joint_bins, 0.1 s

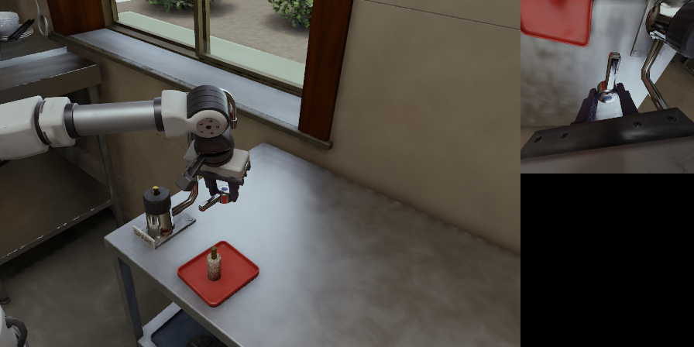R joints -78 102 81 113 92 86 116, 716 182 91, 27 15 -95, -46 89 1, 35. Torso joints 532. Base. Camera 306 -305 584, 60 56 -57, 71 -70 5

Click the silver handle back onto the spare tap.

116 127 120 133 124 132 134 0 129 128 128 128
